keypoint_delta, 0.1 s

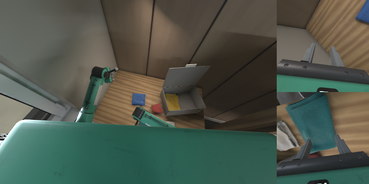R 40 807 206, 18 98 2, -93 17 31, 64. L -219 597 524, 11 82 57, 19 54 -82, 42. Base. Head 3 58. Camera 1703, 0 85 53, 100 0 0

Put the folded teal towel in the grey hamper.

R490520501506497497503502481 L500500500 B500500500 E499500
